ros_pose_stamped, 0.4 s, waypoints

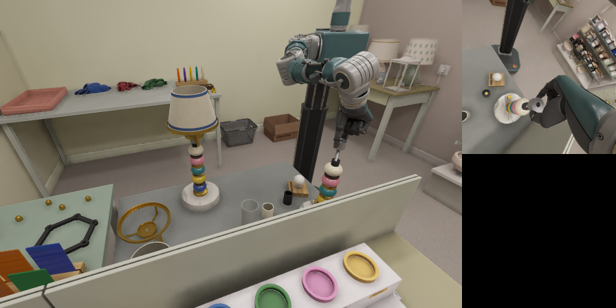R 636 -108 339, 13 -10 -99, -75 64 -16, 17, tips 16 25 124, 15 68 125, 7 45 63, -11 43 56, -22 42 51. Base. Camera 1259 -374 659, -85 -9 -52, -9 100 -1
pose: {position: {x: 0.6364, y: -0.1085, z: 0.3386}, orientation: {x: -0.420, y: 0.904, z: -0.072, w: 0.037}}
gripper: {position: 0.0169}
thumb: {thumb_x: 0.0164, thumb_y: 0.0246, thumb_z: 0.1243}
index: {index_x: 0.0153, index_y: 0.0682, index_z: 0.1255}
middle: {middle_x: 0.0065, middle_y: 0.0448, middle_z: 0.0631}
ring: {ring_x: -0.0106, ring_y: 0.0426, ring_z: 0.0561}
little: {little_x: -0.0220, little_y: 0.0421, little_z: 0.0511}
base: {forward: 0.0000, left: 0.0000, turn_left: 0.000}

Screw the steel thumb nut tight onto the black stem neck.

pose: {position: {x: 0.6366, y: -0.1085, z: 0.3298}, orientation: {x: -0.423, y: 0.903, z: -0.067, w: 0.039}}
gripper: {position: 0.0022}
thumb: {thumb_x: 0.0182, thumb_y: 0.0407, thumb_z: 0.1202}
index: {index_x: 0.0175, index_y: 0.0516, index_z: 0.1208}
middle: {middle_x: 0.0065, middle_y: 0.0443, middle_z: 0.0637}
ring: {ring_x: -0.0104, ring_y: 0.0425, ring_z: 0.0560}
little: {little_x: -0.0214, little_y: 0.0417, little_z: 0.0509}
